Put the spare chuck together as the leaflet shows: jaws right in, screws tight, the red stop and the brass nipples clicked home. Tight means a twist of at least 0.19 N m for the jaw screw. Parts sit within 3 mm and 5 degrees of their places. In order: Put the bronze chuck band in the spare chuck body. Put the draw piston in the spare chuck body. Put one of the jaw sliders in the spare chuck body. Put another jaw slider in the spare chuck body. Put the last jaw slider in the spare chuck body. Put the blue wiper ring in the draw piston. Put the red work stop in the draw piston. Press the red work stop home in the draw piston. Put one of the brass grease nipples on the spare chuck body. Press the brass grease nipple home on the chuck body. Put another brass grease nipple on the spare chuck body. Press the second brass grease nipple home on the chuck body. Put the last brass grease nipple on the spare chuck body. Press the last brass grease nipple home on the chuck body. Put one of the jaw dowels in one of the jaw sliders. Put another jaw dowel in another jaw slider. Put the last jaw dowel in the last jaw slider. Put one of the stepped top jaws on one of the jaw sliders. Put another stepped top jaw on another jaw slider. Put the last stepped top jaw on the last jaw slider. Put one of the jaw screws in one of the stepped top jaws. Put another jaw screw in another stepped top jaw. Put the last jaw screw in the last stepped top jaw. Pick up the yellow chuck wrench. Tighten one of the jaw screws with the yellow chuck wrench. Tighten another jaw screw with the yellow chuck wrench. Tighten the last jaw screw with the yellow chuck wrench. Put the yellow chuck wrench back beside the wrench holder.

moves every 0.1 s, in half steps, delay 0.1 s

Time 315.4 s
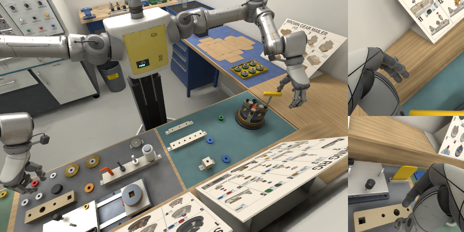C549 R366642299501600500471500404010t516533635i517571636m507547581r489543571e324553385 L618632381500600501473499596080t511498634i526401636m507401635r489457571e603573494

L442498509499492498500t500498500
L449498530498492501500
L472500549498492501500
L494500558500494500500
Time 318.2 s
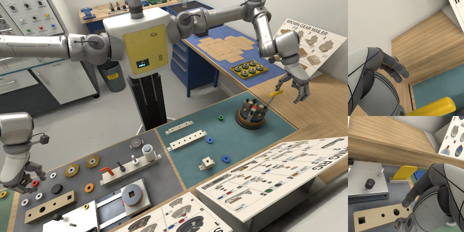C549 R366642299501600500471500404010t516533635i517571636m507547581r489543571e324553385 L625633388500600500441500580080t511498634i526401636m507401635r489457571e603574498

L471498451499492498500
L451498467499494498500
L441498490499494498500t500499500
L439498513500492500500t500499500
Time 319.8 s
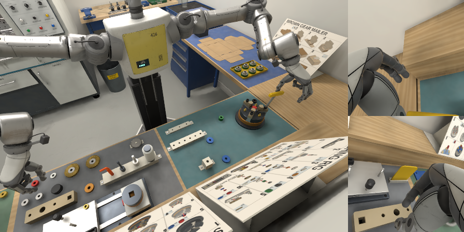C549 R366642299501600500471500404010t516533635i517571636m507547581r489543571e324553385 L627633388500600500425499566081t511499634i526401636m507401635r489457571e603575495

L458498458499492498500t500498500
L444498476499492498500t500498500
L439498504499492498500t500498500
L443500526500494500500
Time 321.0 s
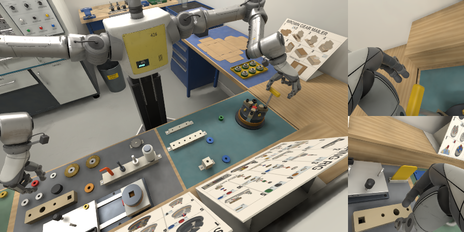C549 R365642299501600500471500404010t516533635i517571636m507547581r489543571e324553385 L619633396500600500416500554079t511497634i526401636m507401635r489457571e603574500

L509498507e500492500
L483498513
L464496507t500499500
L457498499t500502499i500501500m500502500
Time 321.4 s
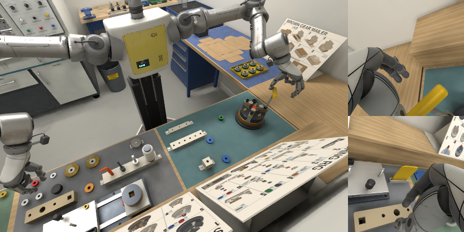C549 R366643299501600500471500404010t516533635i517571636m507547581r489543571e324553385 L622634397500600501415500553080t511498635i526401636m507401635r489457571e602572501

L453498490t500499499i500505500m500505500
L457500489t501495500i500508500m500509500
L472500494t501491500i500510500m500510500
Lt502490500i500510500m500511500
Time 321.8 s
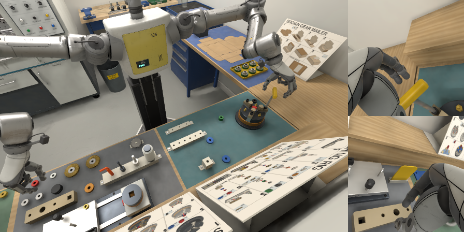C549 R366643299501600500471500404010t516533635i517571636m507547581r489543571e324553385 L613633396501600501415500553074t511496634i526406636m507406635r489457571e603574498

Lt502489500i500510500m500510500
Lt501496500i500505500m500505500
Lt501497500i500505500m500505500
Lt501497500i500506500m500505500
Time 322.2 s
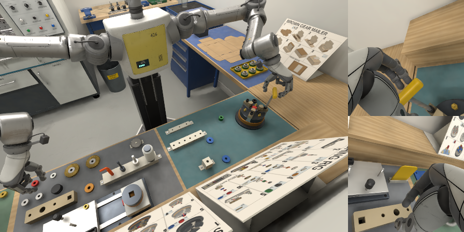C549 R366642299501600500471500404010t516533635i517571636m507547581r489543571e324553385 L612634395500600501415500553051t513485634i526418636m507418635r489457571e603574498

Lt501496500m500505500
Lt501495500i500506500m500505500
Lt501495500i500506500m500505500
Lt501496500i500506500m500505500
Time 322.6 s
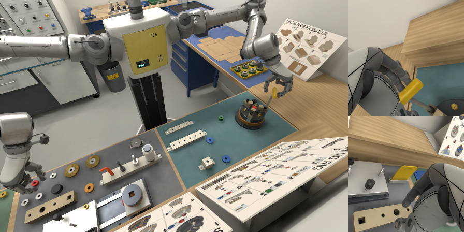C549 R366643299501600500471500404010t516533635i517571636m507547581r489543571e324553385 L612634395500600501415500553040t513481634i526425636m507425635r489457571e603574498

Lt501496500i500506500m500505500
Lt501496500i500506500m500505500
Lt501496500i500506500m500505500
Lt501496500i500506499m500505500
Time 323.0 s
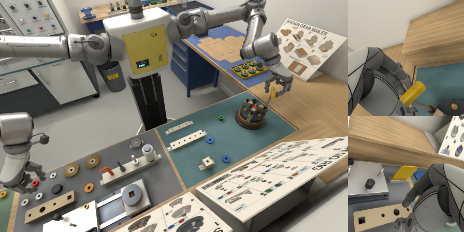C549 R366642299501600500471500404010t516533635i517571636m507547581r489543571e324553385 L612634395500600501415500553027t514475634i526433636m506431635r489457571e603574498

Lt501496500i500506499m500505500
Lt501496500i500505500m500505500
Lt501496500i500504500m500505500
Lt500501500i500499500m500505500
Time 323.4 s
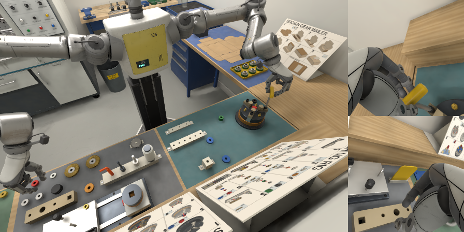C549 R366642299501600500471500404010t516533635i517571636m507547581r489543571e324553385 L612634395500600501415500553017t515471634i526439636m506438635r489457571e603574498

Lt500501500m500505500
Lt501489498i499506498m500503498
Lt504468489i496516494m499511493r500500498
Lt507452477i494524489m498520487r500500497
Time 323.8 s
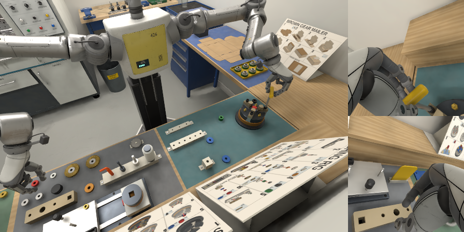C549 R366643299501600500471500404010t516533635i517571636m507547581r489543571e324553385 L612634395500600501415500553014t515471634i526440635m507442635r489457571e603574498

Lt507449472i494527486m498524484r500500497
Lt507450472i493528486m498525484r500500497
Lt507450472r500500497
L499498503t507450472r500500497
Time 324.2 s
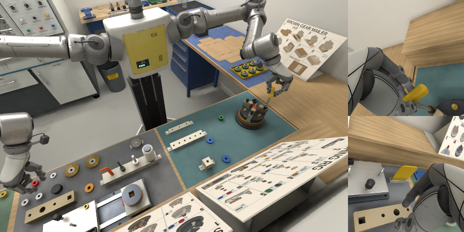C549 R366643299501600500471500404010t516533635i517571636m507547581r489543571e324553385 L612634395500600501415500553009t516467634i526441635m507442635r489456567e603574498

Lt507449471r500500497
Lt507449471r500499497
L499498503500506500500t507449471r500499497
L499498503500530500500t507449471
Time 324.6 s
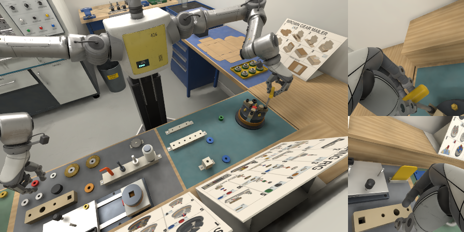C549 R366643299501600500471500404010t516533635i517571636m507547581r489543571e324553385 L612634395500600501415500553009t516468634i527442636m507442635r489456563e603574498

L499498503500560500500t507449471i492527485r500499498
L500500504501586502500t507449471
L501500504499600503500t507449471r499498499
L504498505499600503500t507449471
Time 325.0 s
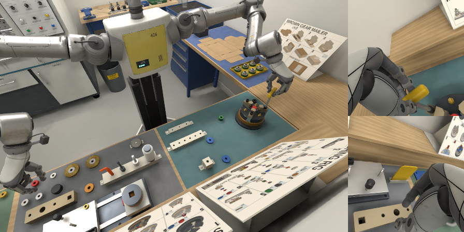C549 R366643299501600500471500404010t516533635i517571636m507547581r489543571e324553385 L611634395501600502440499580009t516468634i526442636m507443635r489455561e601570504

L503498503498594501500t507449471
L503498501498584501500t507449471
L501498502499572503500t507449471m498524485
L501498502501562502500t507449471
